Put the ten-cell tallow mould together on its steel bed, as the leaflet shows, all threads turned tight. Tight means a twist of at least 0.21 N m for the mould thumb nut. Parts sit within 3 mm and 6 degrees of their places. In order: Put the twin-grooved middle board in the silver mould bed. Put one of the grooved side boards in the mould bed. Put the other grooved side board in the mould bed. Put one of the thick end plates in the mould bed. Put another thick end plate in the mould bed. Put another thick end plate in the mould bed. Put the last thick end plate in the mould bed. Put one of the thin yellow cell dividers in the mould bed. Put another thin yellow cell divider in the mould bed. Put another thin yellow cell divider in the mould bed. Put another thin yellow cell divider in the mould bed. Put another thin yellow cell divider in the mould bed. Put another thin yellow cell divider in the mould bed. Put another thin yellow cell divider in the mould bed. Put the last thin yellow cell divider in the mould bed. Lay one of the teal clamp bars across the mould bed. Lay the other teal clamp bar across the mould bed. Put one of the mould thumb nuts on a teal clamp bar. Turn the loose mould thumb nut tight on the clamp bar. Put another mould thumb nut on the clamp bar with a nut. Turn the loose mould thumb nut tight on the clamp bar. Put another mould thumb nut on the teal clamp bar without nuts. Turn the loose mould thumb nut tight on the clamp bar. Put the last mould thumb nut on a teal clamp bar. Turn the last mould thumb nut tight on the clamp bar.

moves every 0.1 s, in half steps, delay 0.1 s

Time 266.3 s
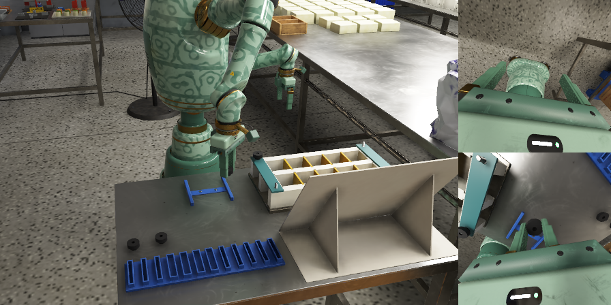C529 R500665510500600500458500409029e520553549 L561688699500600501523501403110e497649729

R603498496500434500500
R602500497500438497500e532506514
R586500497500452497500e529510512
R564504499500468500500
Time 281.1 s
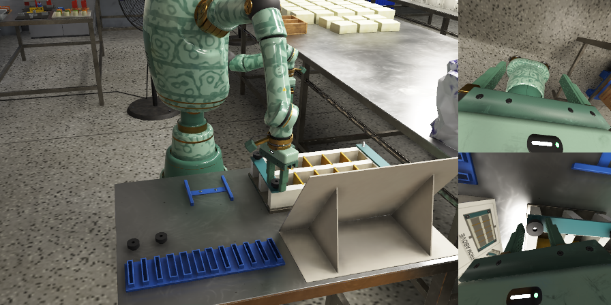C529 R532675509499600500437500578042e520559547 L561689699500600501523501403110e497649729

R500500500500394500500
R500498500500392500500
R500498500501392498500
R499500502501394498500
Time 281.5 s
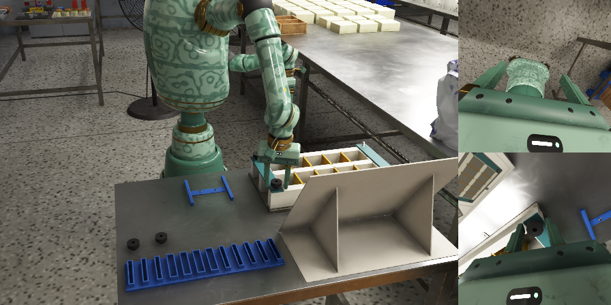C529 R532675509499600500400499506042e515559544 L561689699500600501523501403110e497649729

R499500502500394500500
R499498502500392500500
R498498499501392498500
R498500499501394498500
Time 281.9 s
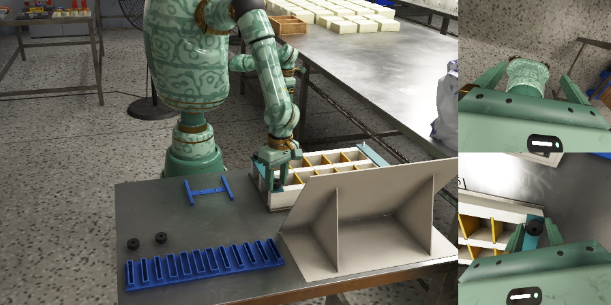C529 R532675509499600500429500430042e510560543 L561689699500600501523501403110e497649729

R500500500500394500500
R500500500500392500500
R500500500501392498500
R500498500501392498500
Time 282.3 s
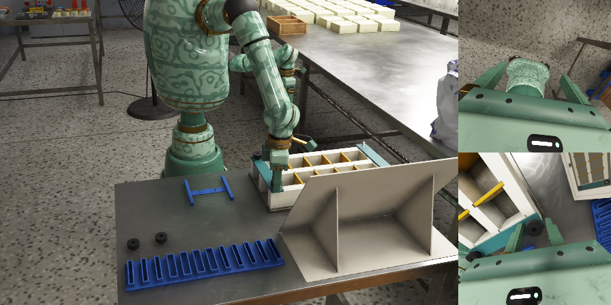C529 R531675508499600500504500400042e505561541 L561689699500600501523501403110e497649729

R499498502500392500500
R499498502500396500500
R500500500500416500500
R500500500501444498479
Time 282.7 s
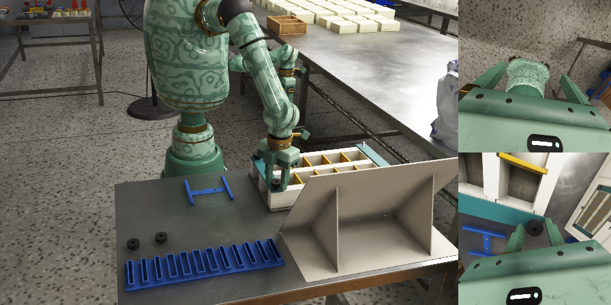C529 R531675509500600500574500433042e502562540 L561689699500600501523501403110e497649729

R500498500501492498500
R498498499500540500500
R498498499499576502500
R498498499499598502500
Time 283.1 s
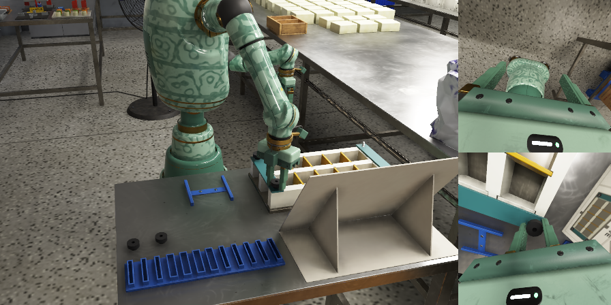C529 R531675509500600500570500429031e501562540 L561689699500600501523501403110e497649729

R500498500500606500500
R500498500500608500500
R500498500499608502500
R500498500499608502500
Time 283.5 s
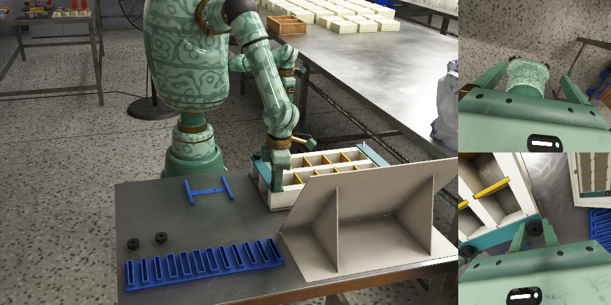C529 R531675509500600500496500400031e505561541 L561688699500600501523501403110e497649729

R500498500500608500500
R500498500499608502500
R500498500499608502500
R500498500499608502500
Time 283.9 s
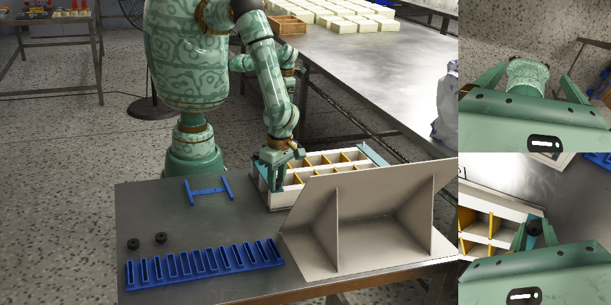C529 R532675509500600500423500436031e509560542 L561688699500600501523501403110e497649729

R498498499499608502500
R498498499499606502500
R500498500499606502500
R500498500500608503500
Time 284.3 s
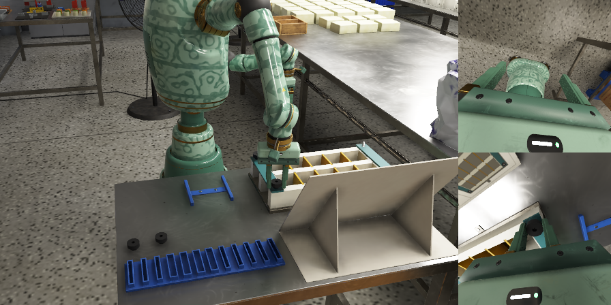C529 R532675509500600500401500513031e514559544 L561688699500600501523501403110e497649729

R500498500500608503500
R498498499500608503500
R498498499502608501500
R498498499502606501500
